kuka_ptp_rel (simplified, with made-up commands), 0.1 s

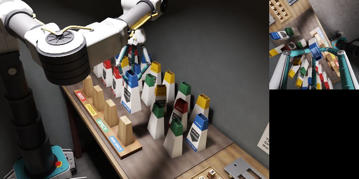R joints 52 84 -45 111 -92 98 87, 389 -404 1138, 0 0 -100, -48 88 0, 33, tips 0 -21 199, 23 14 200, -19 10 198. Torso joints 518. Base. Camera -37 -1039 1616, 46 67 -58, 84 -55 3

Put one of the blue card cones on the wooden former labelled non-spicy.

PTP_REL {A1 -0.89, A2 1.51, A3 -0.67, A4 0.47, A5 0.30, A6 -1.81, A7 -0.67}
GRIP(18.0)
